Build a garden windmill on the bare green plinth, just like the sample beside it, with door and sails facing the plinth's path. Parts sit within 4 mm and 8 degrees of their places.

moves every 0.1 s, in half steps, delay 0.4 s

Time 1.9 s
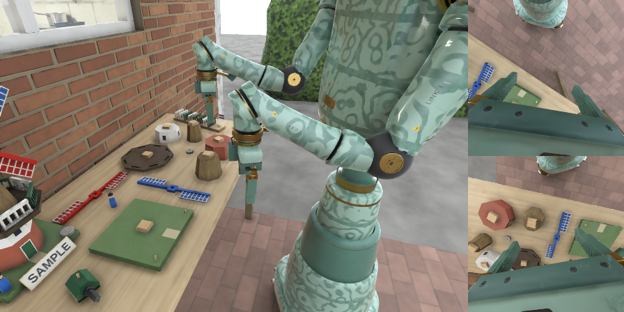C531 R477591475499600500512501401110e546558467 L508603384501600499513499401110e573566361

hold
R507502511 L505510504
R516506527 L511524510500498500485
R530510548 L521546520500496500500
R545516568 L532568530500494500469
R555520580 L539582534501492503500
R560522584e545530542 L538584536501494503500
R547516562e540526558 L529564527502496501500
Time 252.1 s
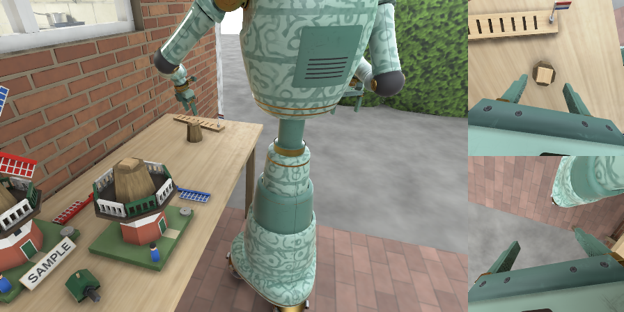C531 R626613536501600500402500478110e624559464 L445629571520597516564499423072e442548496

L502516501501500503500
hold
L500500500
L500500500500500500460
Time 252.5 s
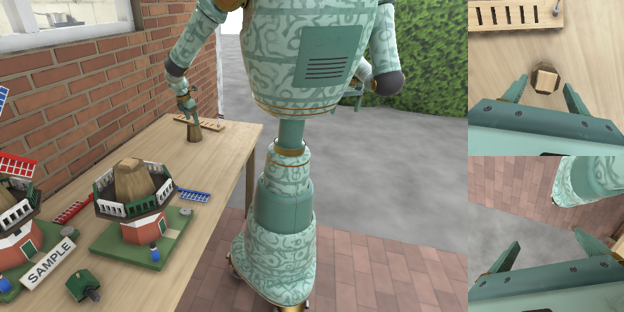C531 R626613536501600500402500478110e624559464 L446641572520597516565499424072e449552502

L500500500500500500460
L500498500500500500460
L500500500500500500490
L500500500500500500490
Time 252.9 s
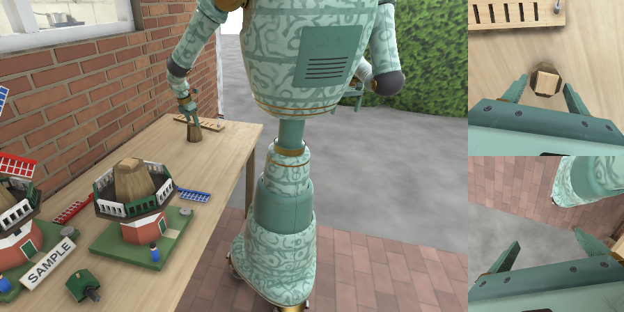C531 R626613536501600500402500478110e624559464 L446643572519597516565500424072e450552503

L500500500500500500490
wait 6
L502500501
hold
hold
L501484498500504500500
L502464494500510500500
L501442485499522502500
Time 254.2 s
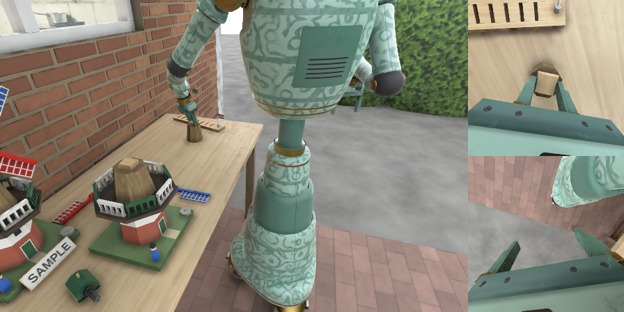C531 R626613536501600500402500478110e624559464 L446643572519597516565500424040e450552503

L503426478499532504500
L504418474499536504500
L506418470497538501500
L506420470497538501500
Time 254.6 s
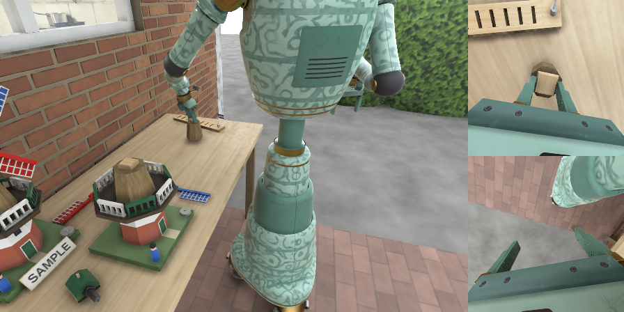C531 R626613536501600500402500478110e624559464 L446638571519597515561500421040e448551501

L503420472497538501500
L505420472498538499500
L505418472498540499500
L503418472498540499500
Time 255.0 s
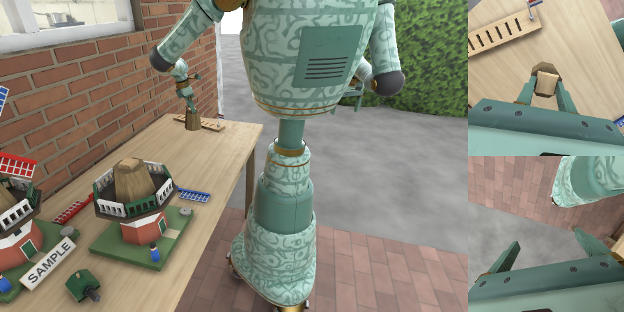C531 R626613536501600500402500478110e624559464 L447620565520598509537501407040e438545493

L503416472499538497500
L506416470499538497500
L506418470499538497500
L506418470499538497500
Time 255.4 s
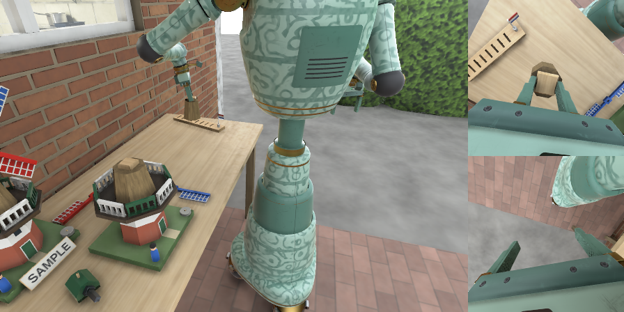C531 R626613536501600500402500478110e624559464 L448603559521598502509500400040e430536489

L503418472499538497500
L503418472499538496500
L505424472499536496500
L505438479499530496500
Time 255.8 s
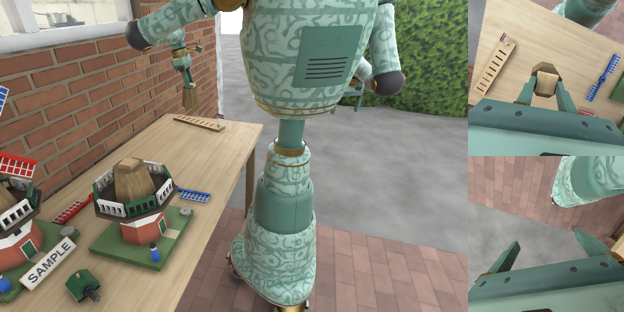C531 R626613536501600500402500478110e624559464 L450586553522598495481499402040e424526486

L503456486499520496500
L501476492499510497500
hold
L500498500
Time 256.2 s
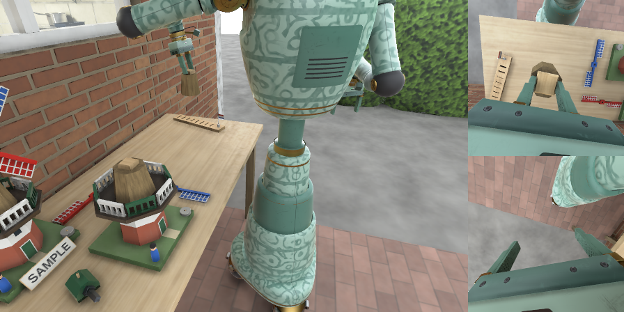C531 R626613536501600500402500478110e624559464 L450569547522597489455500411040e420516484

hold
hold
hold
B499501500
B496502501
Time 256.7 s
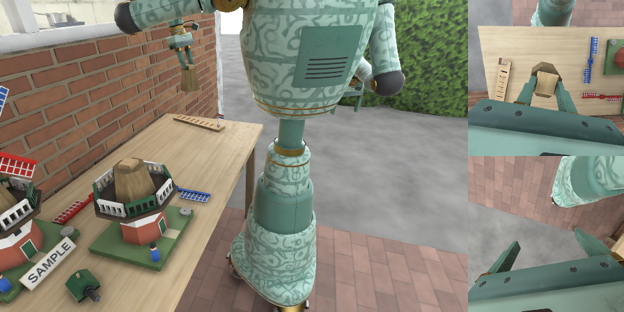C531 R626613536501600500402500478110e624559464 L451565545522597487449500414040e419513483

B493504503
B488506504
B484508506
B480511507
B476513508
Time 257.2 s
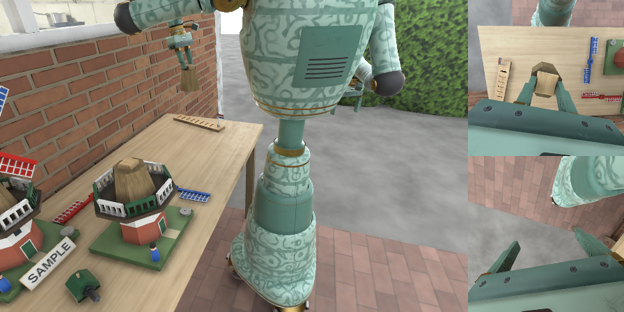C531 R626613536501600499403500478110e623559463 L450565544522597487450500414040e419513482

B473514510
B470516511
B467518512
B464519513
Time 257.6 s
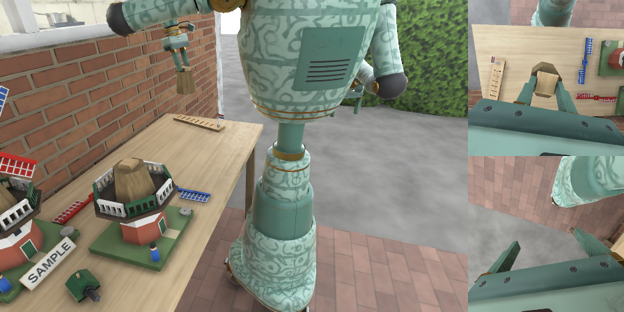C531 R622613528501600500403500476110e622559457 L447565534523597487451500413040e417513473

B461520514
B460521514
B458522515
B457522516
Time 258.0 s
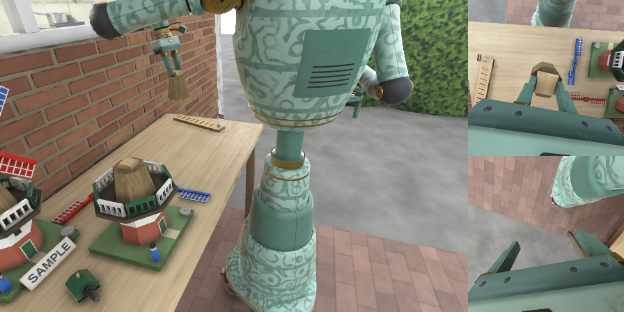C531 R617613516501600500404500473110e619559445 L441565515523597488454500411040e414513454

B456523516
B456523516
B456523516
B455523516
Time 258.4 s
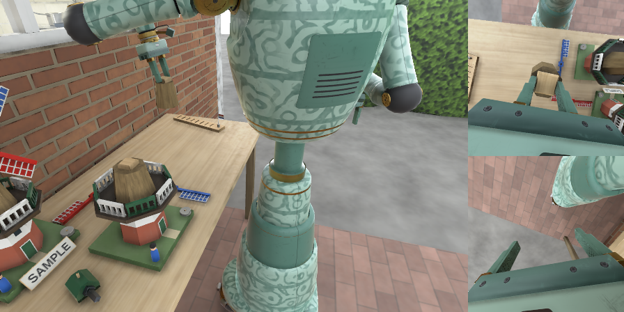C531 R610613499501600500405500468110e616559429 L435565490524597489458500409040e410513429

B456523515
B458523515
B459522515
B461520514
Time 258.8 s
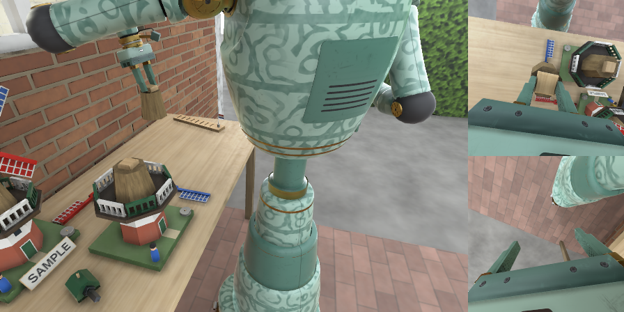C531 R604613480501600500407500464110e613559411 L429565463524597490463500407040e408513401

B464519513
B466518512
B469516511
B472515510
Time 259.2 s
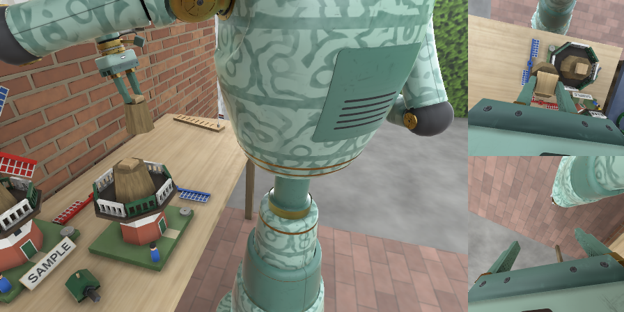C531 R599613463501600500409501460110e611559393 L425565438525597491467500406040e407513374

B476513509
B480511507
B484509506
B487506504
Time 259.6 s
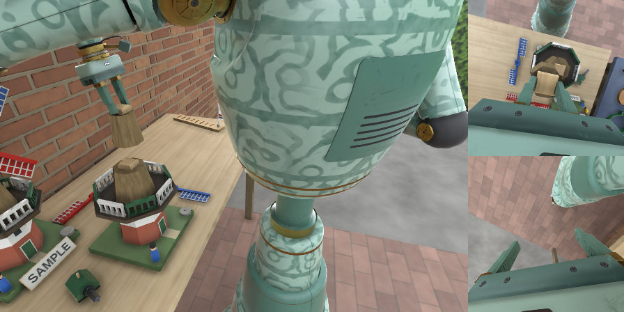C531 R596613448501600500410501456110e610559379 L423565417525597492471500404040e407513352

B491504503
B496502502
hold
hold
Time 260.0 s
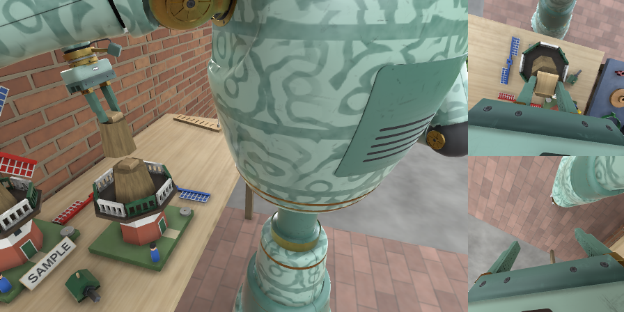C531 R594613440501600500411501454110e610559370 L422565405525597493473500404040e407513339

hold
hold
L501500498
L497506497
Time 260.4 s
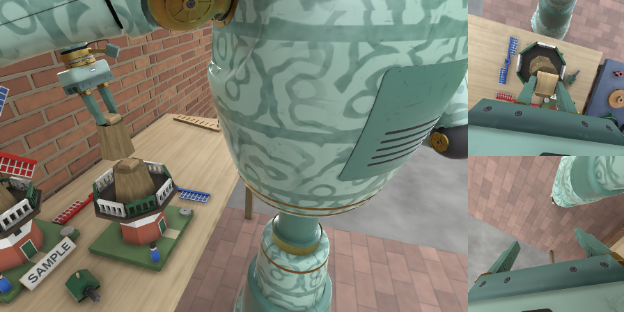C531 R594613439501600500411501454110e610559368 L422565403525597493473500404040e408513335

L492514497500502500500
L491516495
L494514494502502501500
L495508496
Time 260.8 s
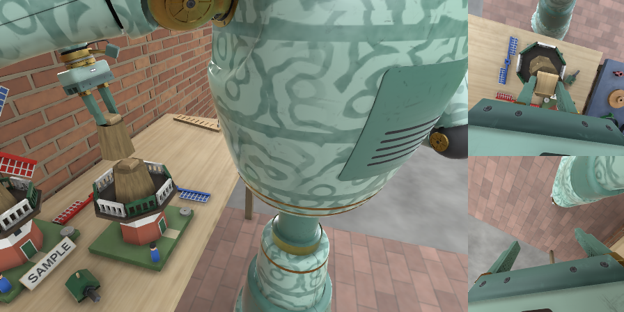C531 R594613439501600500411500454110e610559368 L422565403525597493473500404040e408513335

hold
hold
L502498501
hold
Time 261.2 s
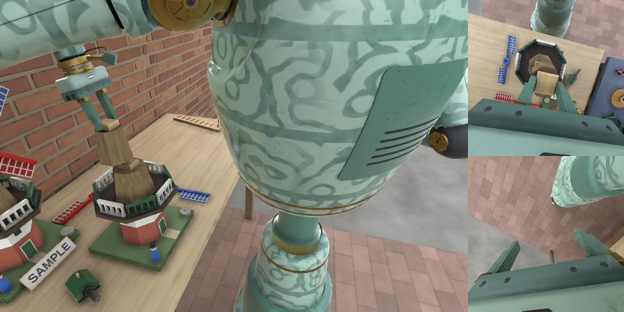C531 R594613439501600500411500454110e610559368 L420569402525597493472500404040e408514334

hold
hold
hold
hold
L504500501
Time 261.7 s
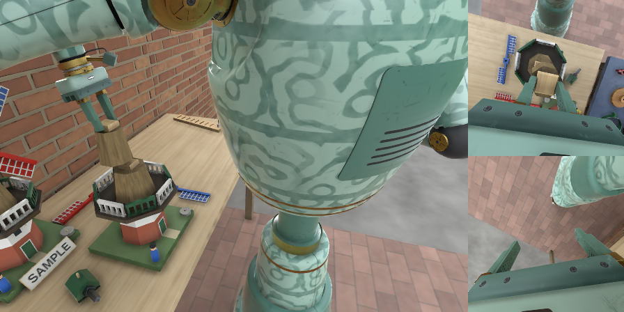C531 R594613439501600500411500454110e610559368 L420569402525597493472501404040e408514334

L507502504
L511502506
L511500506498500499500
L509500505
L509502505
L509502505
